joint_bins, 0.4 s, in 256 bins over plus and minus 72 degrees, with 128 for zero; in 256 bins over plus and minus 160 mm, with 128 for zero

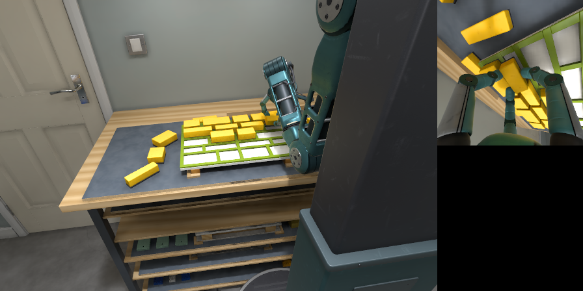R joints -9 1 133 -37 -96 -120, 443 -6 979, 34 7 -94, -47 88 -11, 36, tips 0 -23 152, 26 15 153, -22 13 152. Torso joints 738. Base. Camera -350 282 1404, 83 -7 -55, -12 -99 -5

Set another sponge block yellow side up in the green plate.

128 128 127 128 129 127 37 128 128 128 128 128 128 128 128 128 128 128 128 128
